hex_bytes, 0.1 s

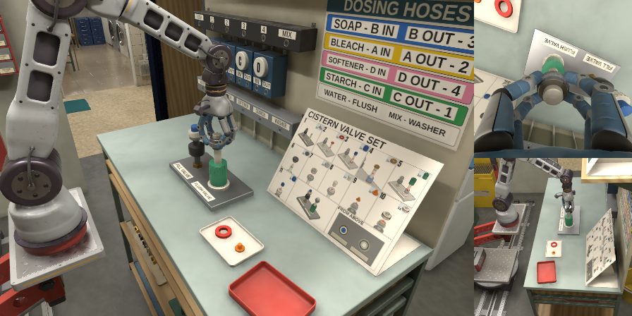R -59 436 883, 0 100 -1, -83 0 55, 31, tips 20 -22 145, 18 25 146, -18 23 145, -18 -23 146. Camera 621, 0 49 87, 100 0 0

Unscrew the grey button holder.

8017FF8008017FC57CD8580D78782D7FA8B584D7FA8A884D7FA75284D
